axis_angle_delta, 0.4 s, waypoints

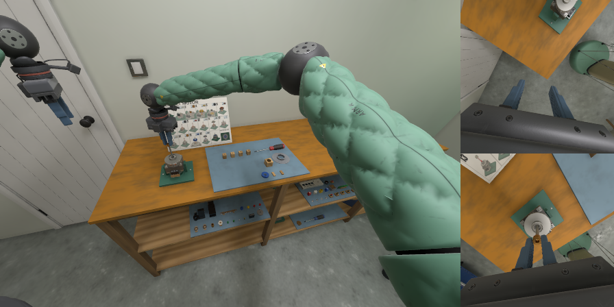R 702 340 1059, 0 0 -100, -11 -99 0, 17. L 572 581 1233, 0 0 -100, -77 -64 0, 50. Camera 148 16 1460, 78 5 -63, 7 -100 1

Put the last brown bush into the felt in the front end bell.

right position: 0.0 -0.1 -0.5; gripper: 0.9
left position: 0.0 0.0 0.0
